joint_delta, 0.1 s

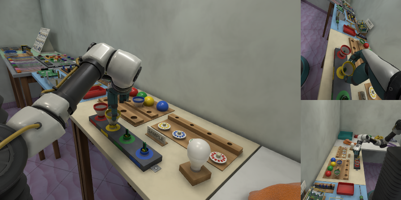R joints 2 33 119 62 -80 -30, 409 -236 83, 1 12 -99, 62 78 10, 48, tips 15 14 124, 24 77 126, 6 77 125, -10 43 56, -22 42 51. Torso joints 374. Base. Camera 24 -666 372, 75 53 -39, 59 -80 4

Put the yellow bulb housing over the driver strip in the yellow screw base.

R496506499505506498485t501516498i499492499m500492498r500499501l500500500 B500500500
